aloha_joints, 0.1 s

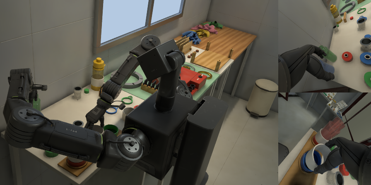R joints 119 33 -123 133 83 -27 22, 348 -1 903, 0 -1 -100, 18 98 -1, 70, tips 13 -2 105, 20 81 106, 5 80 106, -9 35 47, -18 35 42. L joints 114 41 -109 88 113 -52 -7, 585 130 1010, -2 0 -100, -65 76 1, 60, tips 12 -3 104, 20 -75 105, 5 -76 105, -8 -34 56, -18 -33 50. Torso joints 635. Base. Camera -254 817 1736, 39 -77 -51, -85 -52 13
[1.998, 0.721, -1.908, 1.541, 1.976, -0.902, -0.127, 0.75, 0.012, -0.003, 0.104, 0.020, -0.075, 0.105, 0.005, -0.076, 0.105, -0.008, -0.034, 0.056, -0.018, -0.033, 0.050, 2.083, 0.580, -2.153, 2.321, 1.447, -0.469, 0.388, 0.87, 0.013, -0.002, 0.105, 0.020, 0.081, 0.106, 0.005, 0.080, 0.106, -0.009, 0.035, 0.047, -0.018, 0.035, 0.042, 0.635, 0.000, 0.000, 0.000]

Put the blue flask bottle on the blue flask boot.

[1.948, 0.577, -1.943, 1.292, 1.934, -0.862, -0.035, 0.75, 0.012, -0.002, 0.104, 0.020, -0.075, 0.105, 0.005, -0.075, 0.105, -0.008, -0.034, 0.056, -0.017, -0.033, 0.050, 2.069, 0.577, -2.155, 2.328, 1.409, -0.460, 0.414, 0.68, 0.013, 0.015, 0.106, 0.019, 0.071, 0.107, 0.005, 0.073, 0.105, -0.009, 0.035, 0.047, -0.018, 0.035, 0.042, 0.635, 0.000, 0.000, 0.000]
